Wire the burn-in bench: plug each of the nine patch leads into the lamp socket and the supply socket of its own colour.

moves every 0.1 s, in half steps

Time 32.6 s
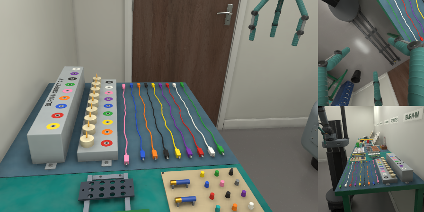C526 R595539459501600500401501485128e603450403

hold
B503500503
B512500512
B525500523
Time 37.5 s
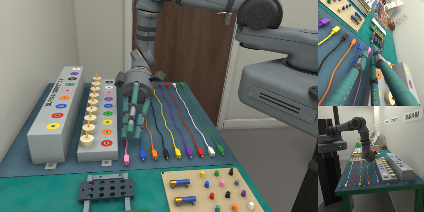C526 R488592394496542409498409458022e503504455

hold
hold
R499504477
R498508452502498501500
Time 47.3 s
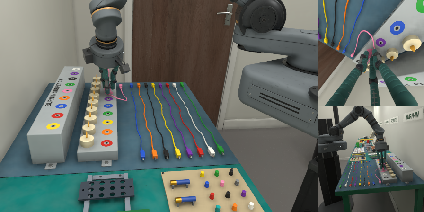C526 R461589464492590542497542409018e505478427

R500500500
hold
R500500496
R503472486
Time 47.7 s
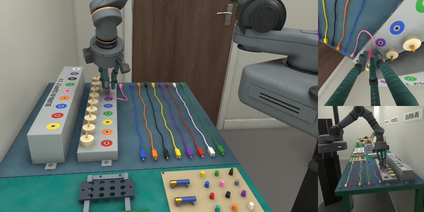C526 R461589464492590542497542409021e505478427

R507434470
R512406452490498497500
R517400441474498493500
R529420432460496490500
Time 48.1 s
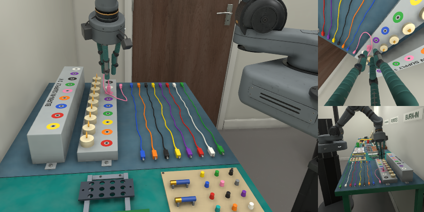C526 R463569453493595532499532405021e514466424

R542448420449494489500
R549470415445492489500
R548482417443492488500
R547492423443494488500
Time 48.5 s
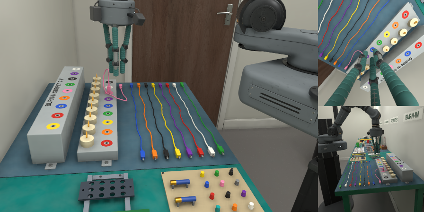C526 R474564436500600494505494400021e523460430

R545496427442494490500
R544502428443494493500
R544508428443494493500
R544518430442494494500
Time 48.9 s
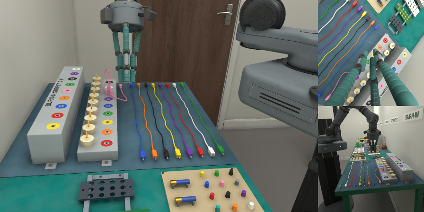C526 R482564423506591460508460409021e524462439

R542528434442494494500
R539544435442494494500
R536562435444496495500
R529578445446498496500
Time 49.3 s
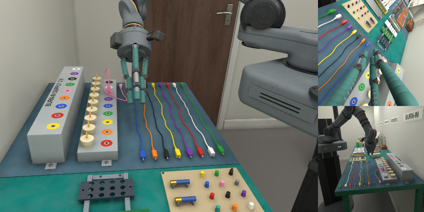C526 R492575407513564424509423437021e515476449

R523590456450498496500
R515586467462498498500
R509572478476500499500
R506544489488500501500
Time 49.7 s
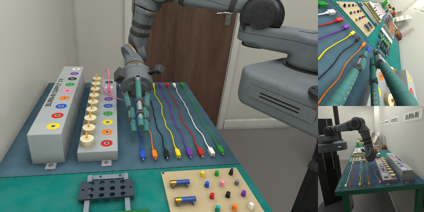C526 R495592400515542411508409458021e505504457

R502518496
hold
R500500500
R501500498
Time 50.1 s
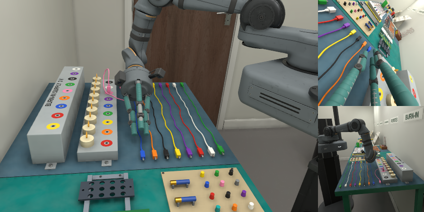C526 R495593400515542411508409459021e505507457

R505504478501502498500
R509510453
R509516444503500499500
R508520455
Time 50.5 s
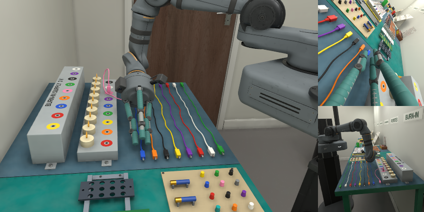C526 R496595391515543411507410458021e502507452

R507524470
R504526484
R499518493
hold
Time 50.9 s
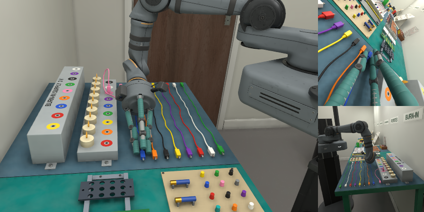C526 R497599388515543411507410458021e501510449

hold
R500506500502500501479
R500508500
hold
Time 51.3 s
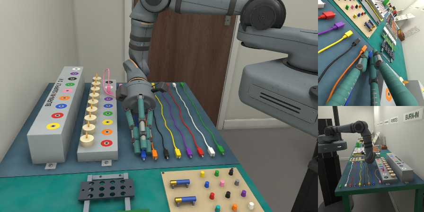C526 R498599388515543411507410458016e501510449

hold
hold
hold
hold
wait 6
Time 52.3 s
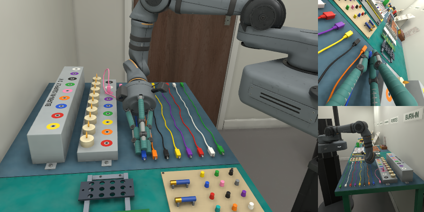C526 R498599388515543411507410458014e501511449

hold
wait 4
R493470510513496493500
R488438523525490484500
R487420529535484476500
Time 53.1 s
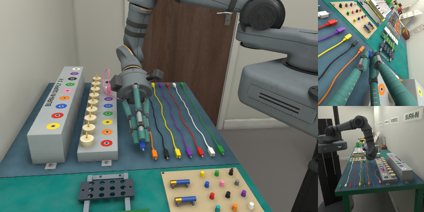C526 R496593390520550416504414450014e501501446

R487420534542482472500
R481426540546482472500
R478434542550482474500
R477444549552484478500
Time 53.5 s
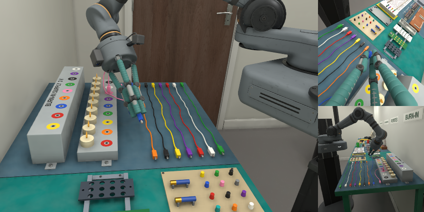C526 R491576400543571444497439421014e504485435

R474452554556486484500
R470462561557488491500
R467472566557490499500
R465484570557492507500
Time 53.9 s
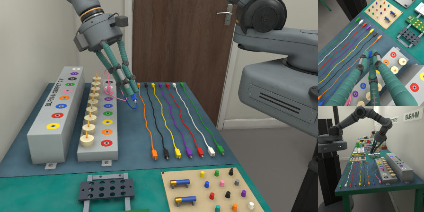C526 R485568413549585479502475403014e503482425

R464494572555492516500
R465502570553494524500
R464510569550496529500
R460518567547496536500
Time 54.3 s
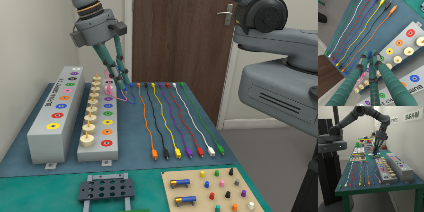C526 R477570427533593515506513401014e506476418

R456526563543494539500
R455538551538494540500
R454548537531496539500e508494477
R458552519520496531500
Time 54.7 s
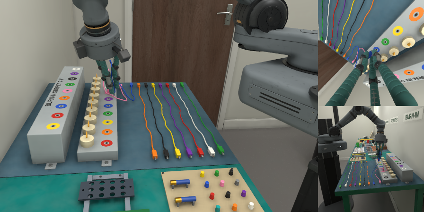C526 R468578437506592539502539408014e509473414

R465550506512496520500
R480532503506498510500
hold
hold
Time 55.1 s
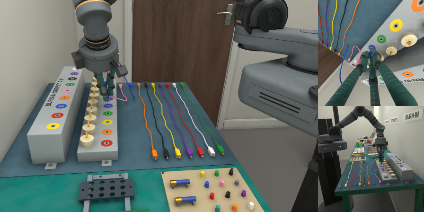C526 R464584437499590543501543410014e507476412

hold
hold
hold
hold
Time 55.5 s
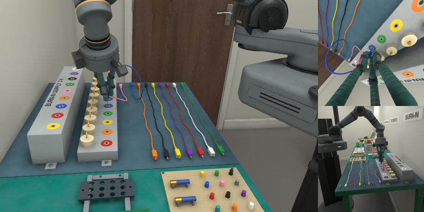C526 R464584437499591543501543409014e507476412

R502510501
R504518502501500498500
R502522501
R500520500
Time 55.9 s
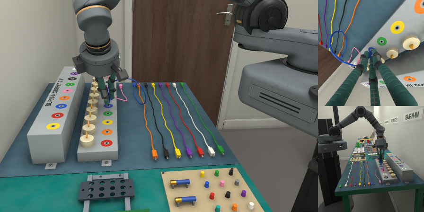C526 R465587438500590543501543410014e506478412

R500518500
R500520500
R500524500
R499526502
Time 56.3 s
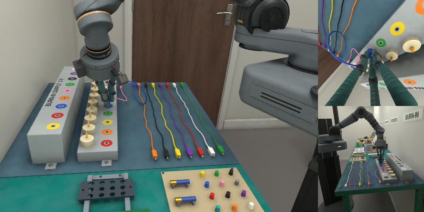C526 R465590437499590544501544410014e505480411

R499524502
hold
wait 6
R500506500
R500498500
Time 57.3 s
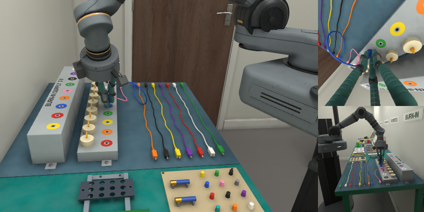C526 R464590437500590544501544410014e504481411

hold
R500496500
hold
hold
hold
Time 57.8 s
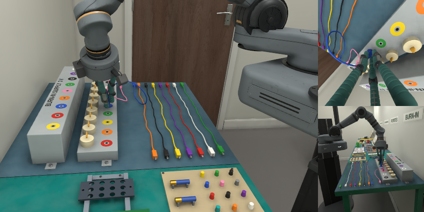C526 R464590438500591543501542409014e505480412

hold
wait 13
R500498500500500500510
R500498500500500500507
hold
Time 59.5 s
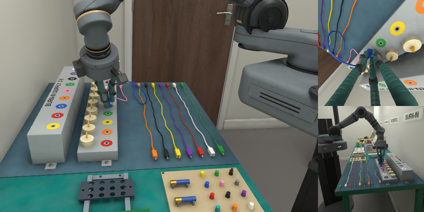C526 R464590438500591542501542409018e505480412

hold
hold
R501478489
R503442472
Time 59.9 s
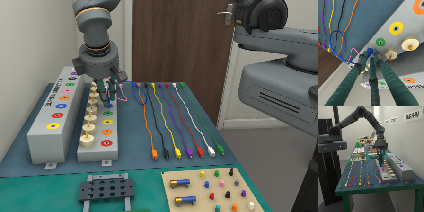C526 R464586436500591542501542409021e505479412

R504418459504490493500
R505412457508472480500
R510426481512456468500
R522446518514448460500
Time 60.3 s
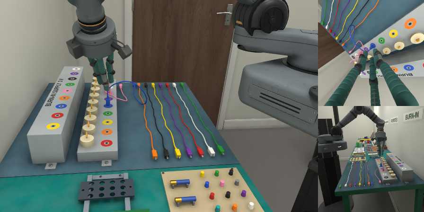C526 R466569430503587548529545416021e510471405

R529468547514444456500
R530482559513444455500
R528492558511444454500
R527494557511444454500
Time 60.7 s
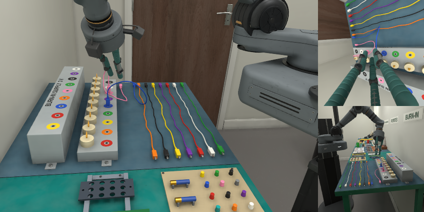C526 R472565442509581558574534442021e511469407

R525496556511444454500
R526498554511444454500
R524500553510446451500
R522500552510446451500
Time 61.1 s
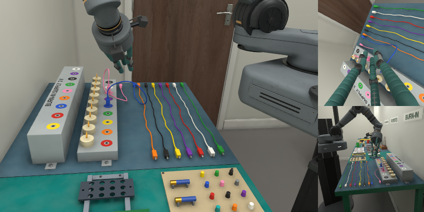C526 R477565454510573568598505480021e511469409

R521500554510448451500
R521502554508448450500
R521506554508448450500
R519510553510448451500
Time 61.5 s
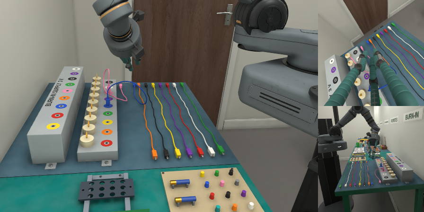C526 R482566466507565576593469517021e511470413

R518514552511448449500
R518518552511450449500
R518524552513452450500
R516530551514452448500
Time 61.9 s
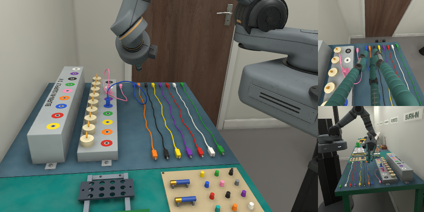C526 R486571477501556583562435544021e509474417

R514540550516452448500
R512548547515452449500
R508556540517454450500
R505562537518458453500
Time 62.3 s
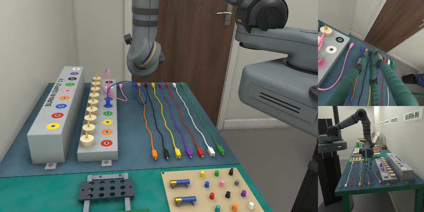C526 R488580486492548587522416549021e503486421

R501564528518466462500
R500560521512476473500
R500542509506486485500
R500518504503494495500
